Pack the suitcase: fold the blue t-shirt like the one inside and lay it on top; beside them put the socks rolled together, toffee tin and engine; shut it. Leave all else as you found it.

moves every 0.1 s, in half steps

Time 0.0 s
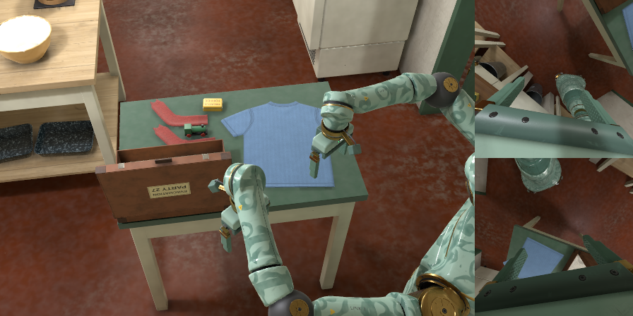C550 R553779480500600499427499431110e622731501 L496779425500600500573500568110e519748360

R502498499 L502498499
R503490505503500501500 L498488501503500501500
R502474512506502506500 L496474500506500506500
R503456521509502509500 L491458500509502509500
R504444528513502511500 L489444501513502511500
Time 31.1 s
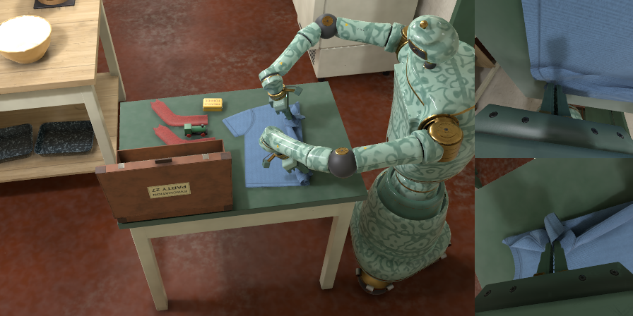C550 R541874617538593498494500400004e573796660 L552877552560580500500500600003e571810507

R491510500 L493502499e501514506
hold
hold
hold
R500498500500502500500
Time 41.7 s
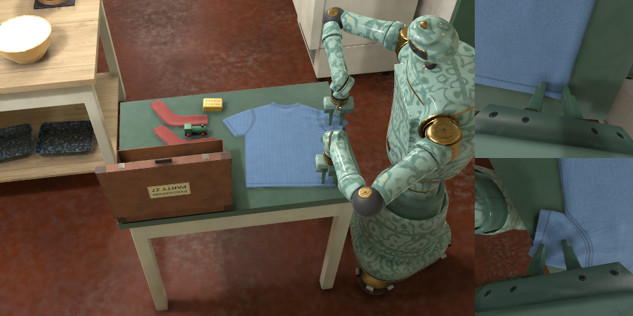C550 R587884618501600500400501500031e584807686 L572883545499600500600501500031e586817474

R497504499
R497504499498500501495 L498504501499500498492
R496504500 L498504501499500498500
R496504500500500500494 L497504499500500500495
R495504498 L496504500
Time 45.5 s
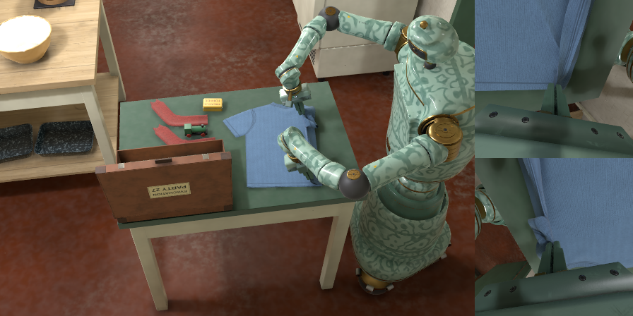C550 R551868617532595500405532500002e577797673 L554876544538592500592462500002e578812487

R454512500500500488500 L481502499500500484500
R459518500500500488500 L484504500499500487500
R463520500500500491500 L484506500499500489500
R470520498501500493500 L487508501500500491500
R475520500501500493500 L491508500500498491500
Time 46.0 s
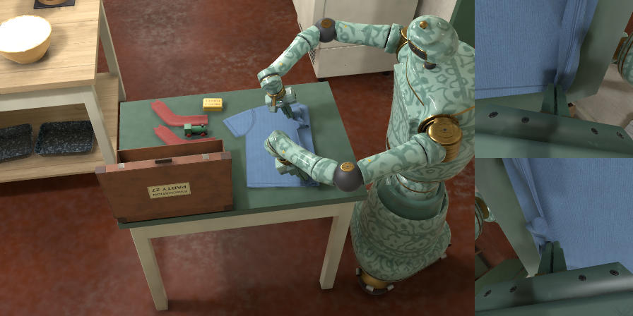C550 R541873617542591500409542500002e573801660 L550878544549587500587451500002e575813495

R479522500 L493506499501500493500
R484520500501500497500 L493506499502500495500
R488518500501500497500 L496506500500500496500
R491516500501500497500 L497506499
R496514500499500498500 L498504501499500498500
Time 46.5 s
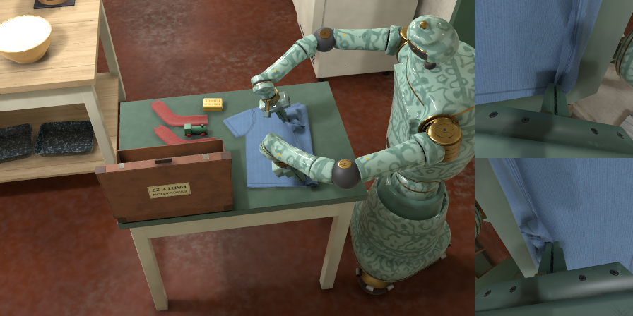C550 R537878617545589500411545500002e571805652 L548880544552585500585448500002e574815499

R496510500 L498504501
R497506499500500500500 L500502500
hold
hold
hold
hold
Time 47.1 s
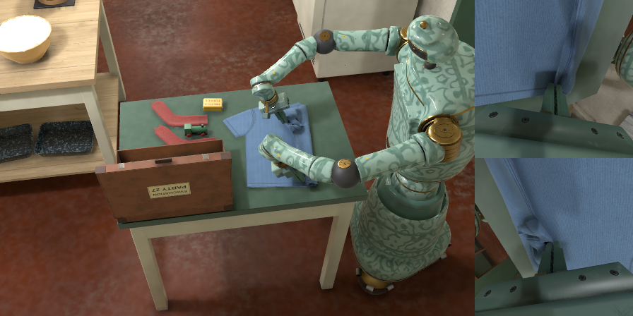C550 R536880617545589500411545500002e571807651 L548880544553585500585447500002e574816500

R498498501 L497498499
R494496501 L496498500
R489496501499500503500 L491496500
R488496502500500504500 L488496500
R488496502500500504500 L488496500
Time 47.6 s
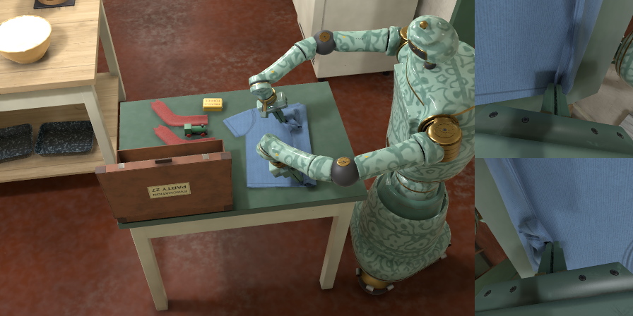C550 R534879618543590500410543500002e571807650 L545880544553585500585447500002e573815502

R487496501500500504500 L490496499
R488498500 L490498499
R491498500501500502500 L493498499
L497498499
hold
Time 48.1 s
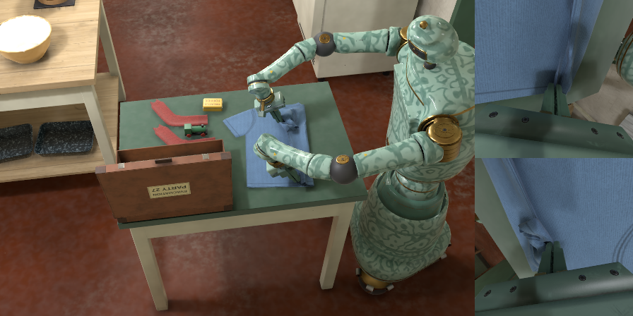C550 R531879618541591500409541500002e571807648 L543879544553585500585447500002e573815504

hold
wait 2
R501498502500500500510 L500500500502500499510
R501498502500500500509 L500500500502500499509
L503498501
R502500499 L503498501
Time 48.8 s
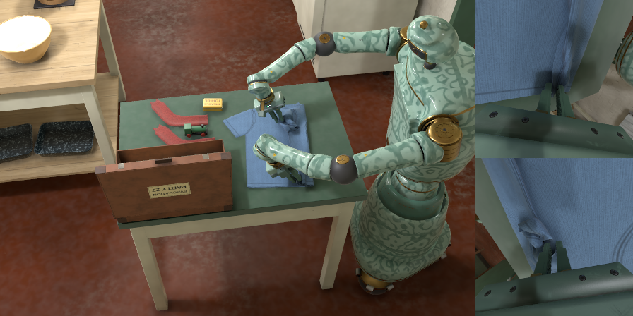C550 R531879618541591500409541500011e571807648 L543879544553585501585447500011e573815504

R502500499499500503504 L500498500498500501504
R497498499498500505500 L496498500498500505500
R493496499499500507500 L489498501500500509503
R493496499500500509500 L486498499501500511500
R490498499499500510503 L486498499501500513500
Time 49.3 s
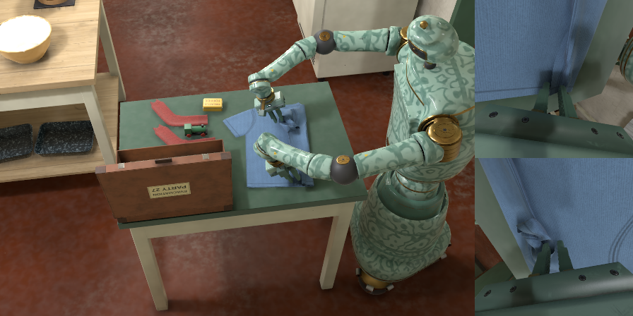C550 R530878618537593500407537500015e571806650 L541879544549587501587451500018e573815503

R487498501500500512500 L486498499500502516500
R485498501500500512500 L484498500500502516500
R484498500501500513500 L482498501500500516500
R481500499501500513500 L482498501500498516503
R479500500501500513500 L482498501501500518500
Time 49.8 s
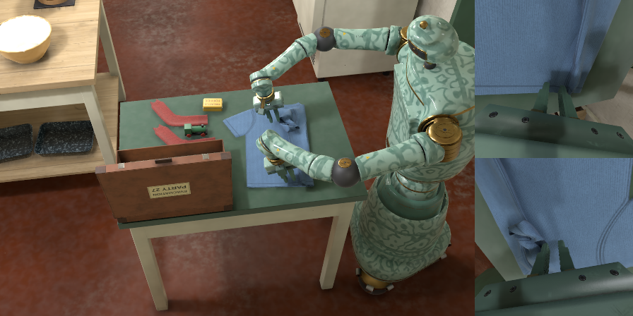C550 R525878618526597500403526500018e571805652 L536879544535594500594465500021e573814500

R478498501499500514504 L484498500501500518500
R475498500499500514500 L484496500501500518500
R477496499499500514500 L485492501499500519505
R479494500501500513500 L487486501499500519500
R479490500501500513505 L488480500501500518500
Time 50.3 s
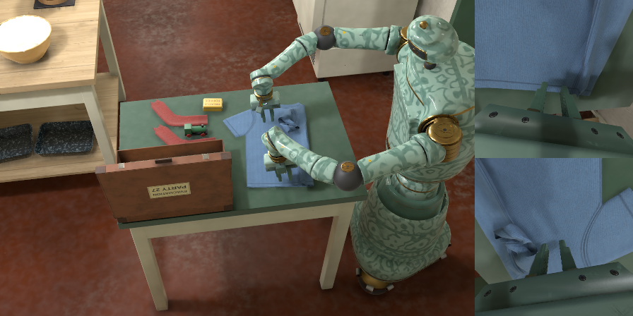C550 R519878618514599500401514500022e571804654 L532878544519598500598481500026e574813495

R481482499501500513500 L489476501501500515500
R484476500500500512500 L489476501501500515503
R484472500500500512500 L491476500501500513500
R484470500500500509504 L493476499499500514500
R486470499500500509500 L494476501500500512500
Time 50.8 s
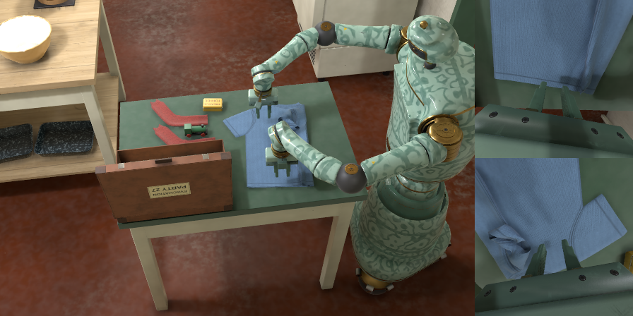C550 R514872618503600500400503500031e572801656 L529871544505600500600495500029e576810491

R490474499499500507500 L496480500500500509500
hold
R500496500
hold
hold
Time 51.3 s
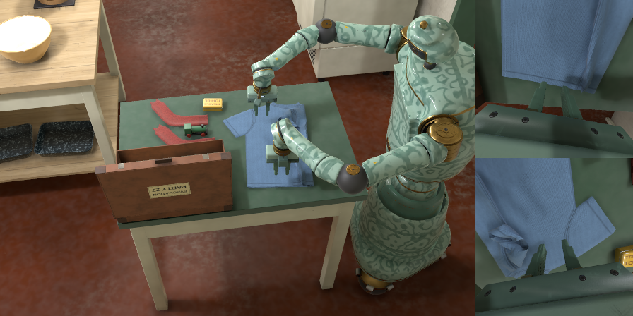C550 R512869618500600499400500500031e572799656 L528869544501600500600499500029e576808490

R518498499501500502496 L503498501
R537498496501500502491
R550496495
R556498494500500500493
R562498493 L500498500
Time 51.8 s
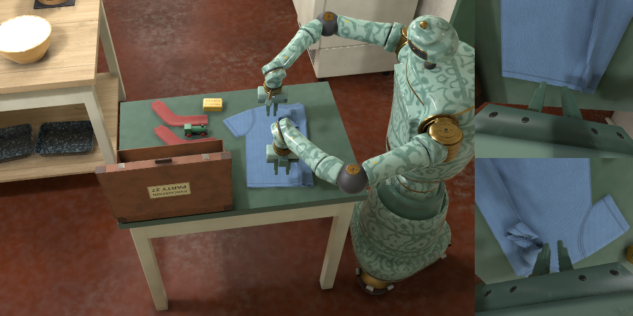C550 R524868616499600500400499500015e574796664 L528869544501600500600499500029e576808490

R567498493501500497494
R571498493
R576502493
R580504492
R581506494500500500492
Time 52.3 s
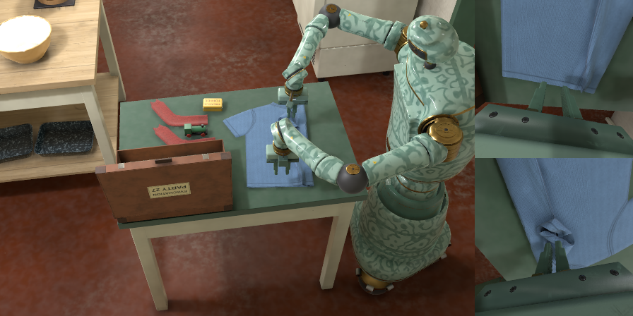C550 R541869614499600500400499500008e578795673 L528869544501600500600499500029e576808490

R579514493
R570522494
R547530495
R525536495
R511540496
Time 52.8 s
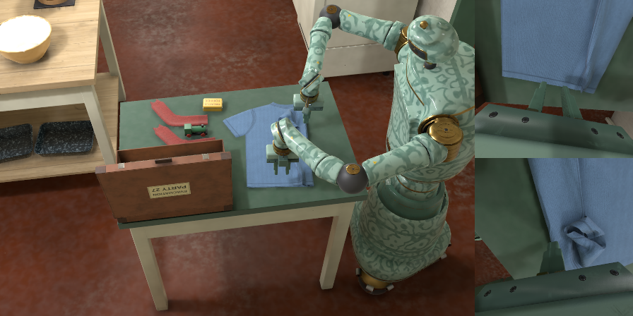C550 R556876613499600500400499500000e579798677 L528869544501600500600499500029e576808490

R501540497
R481528499
R461512499
R456502499
R463500500
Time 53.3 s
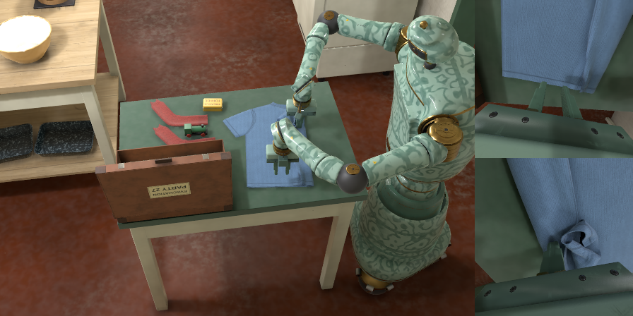C550 R549882612500600500400500500000e577802674 L528869544501600500600499500029e576808490

R466498500
R466498500
R466500500
R467500502
R466498500
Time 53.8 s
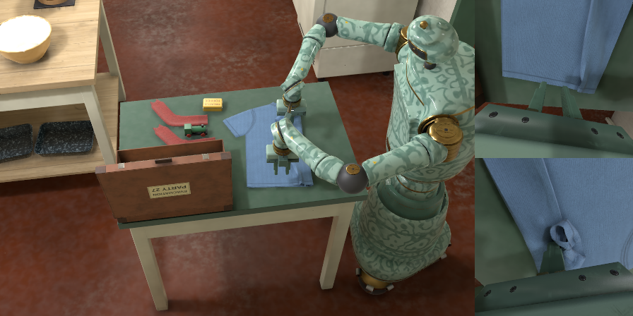C550 R540882613500600500400500500000e576802670 L528869544501600500600499500029e576808490

R466498500
R468498499
R468500499
R466500500
R466498500
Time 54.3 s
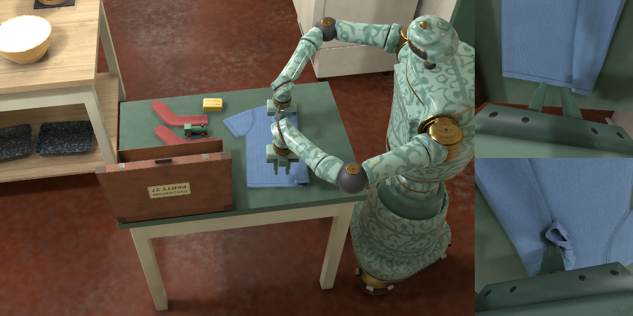C550 R530882613500600500400500500000e574803665 L528869544501600500600499500029e576808490

R466498500
R466498500
R466498500
R467496502
R462490505
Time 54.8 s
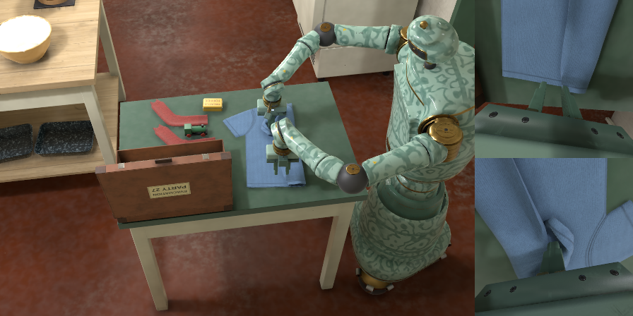C550 R521881613500600500400500500000e572804659 L528869544501600500600499500029e576808490

R458482511500500500515
R463468516
R471454518501500502531
R484452516
R491460512
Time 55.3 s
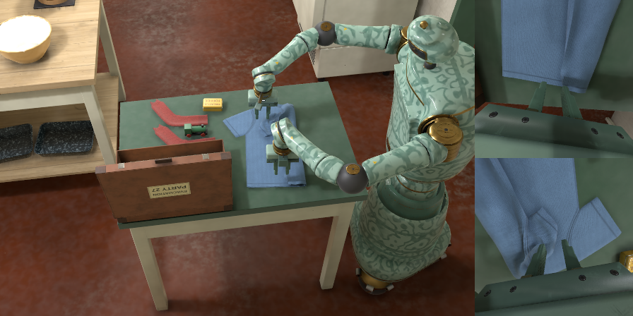C550 R513872617500600501400500500031e571801655 L528869544501600500600499500029e576808490

R497476506
hold
hold
R500498500
hold
hold
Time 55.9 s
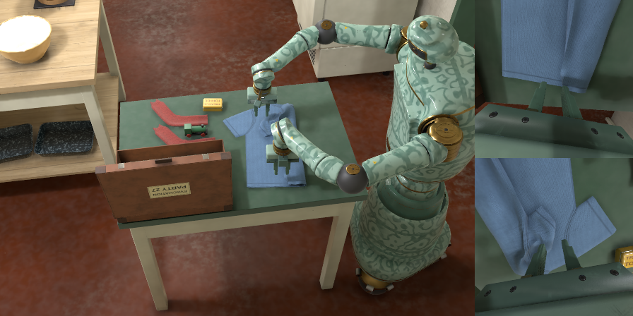C550 R512870617500600501400500500031e572799656 L528869544501600500600499500029e576808490

R515500499500500500496 L509502504500500500497
R531500499498500501489 L516506509
R542502497 L523510513498500501494
R546504497499500498492 L525514516499500503486
R551508497 L526518518
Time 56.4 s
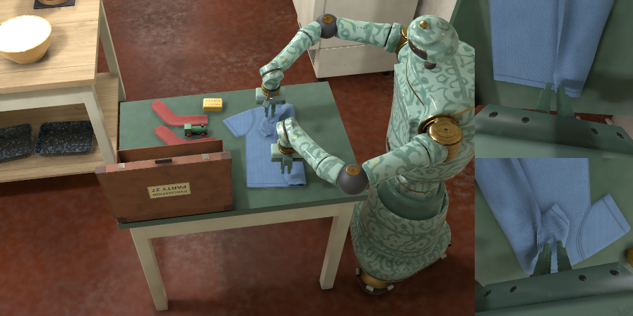C550 R522871617500600500400500500012e573798663 L533872547500600500600500500012e576809489

R551512497499500498495 L526522518500500500495
R545516498 L524522519
R540520498500500500495 L524524519500500500495
R532528501 L520526516
R525532500 L514526513
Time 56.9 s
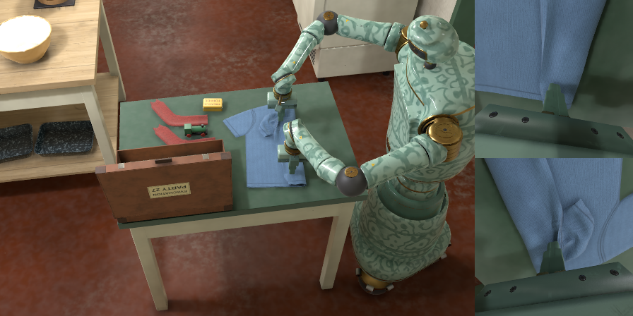C550 R532877616500600500400500500000e576799669 L539878552500600500600500500000e576813490

R519532501 L510522510
R513528499 L508518510
R507516501
hold
L502498499
hold
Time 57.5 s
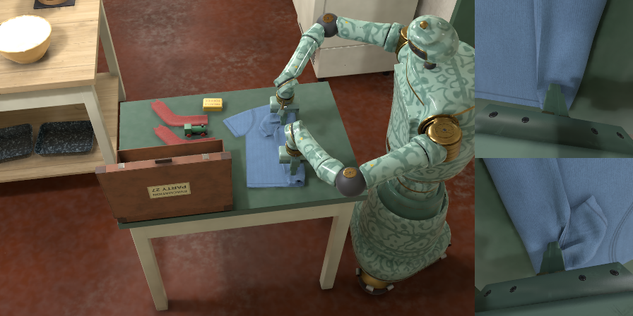C550 R534882617500600500400500500000e576802670 L540882553500600500600500500000e576815492

hold
R502500499 L500500500
hold
hold
R500502500 L502502499
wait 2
R502500499
hold
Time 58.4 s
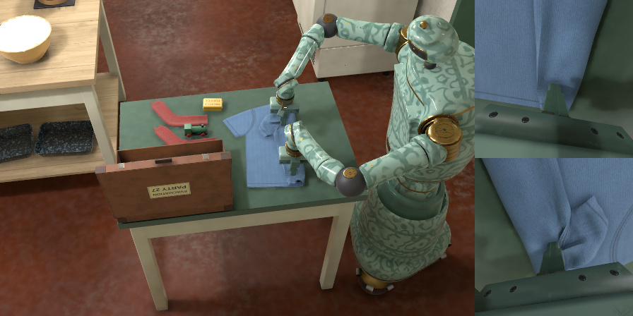C550 R534882616500600500400500500000e576803670 L540882553500600500600500500000e576815492

R500502500 L500502500
hold
R504502500 L504500500
R509500500 L507500501
R512500500 L509500500
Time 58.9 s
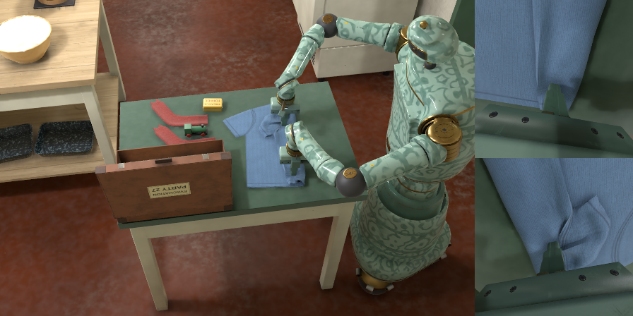C550 R535883616500600500400500500000e576803670 L540882553500600500600500500000e576815491

R514500501 L512500500
R519500501 L512500500
R521500500 L513500499
R521500500 L516500500
R522500499 L516500500
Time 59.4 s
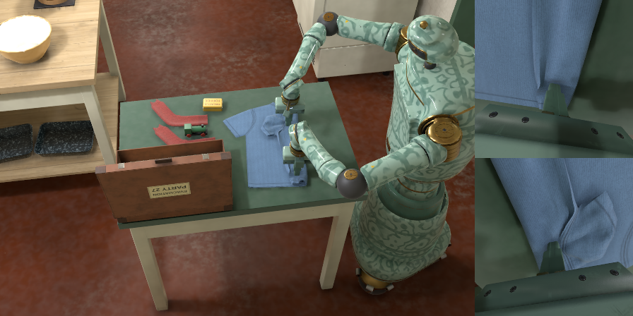C550 R540883616500600500400500500000e577803673 L544882554500600500600500500000e577815490

R522500499 L516500500
R522500502 L516500500
R522500502 L516500500
R521500500 L513500499
R520502498 L513502499
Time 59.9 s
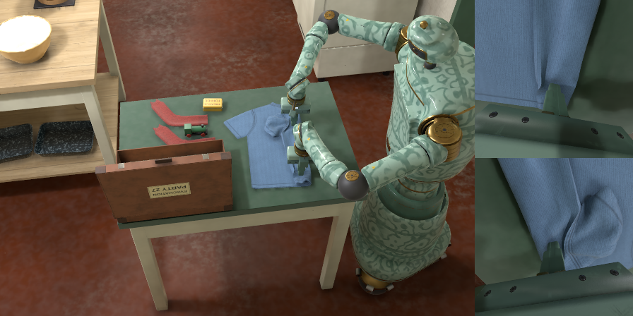C550 R545883616500600500400500500000e578802675 L547882554499600500600501500000e578815489

R518500499 L512500500
R514500501 L512500500
R512500500 L509500500
R509500500 L506502499
hold
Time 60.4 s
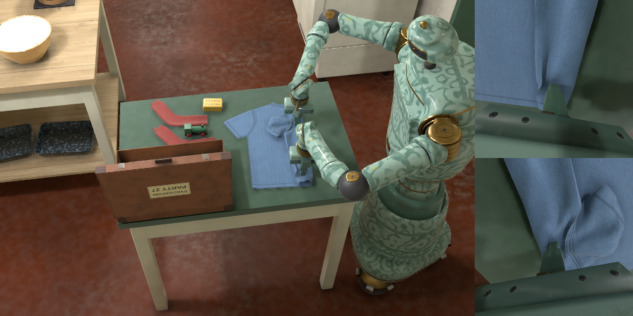C550 R548883616500600500400500500000e579802677 L549882554499600500600501500000e578815488

hold
hold
R500496500500500500510 L502498499
R499478498500500500506 L502490499
R497460499 L502480499500500500510
R487452498500500500506 L501472497500500500507
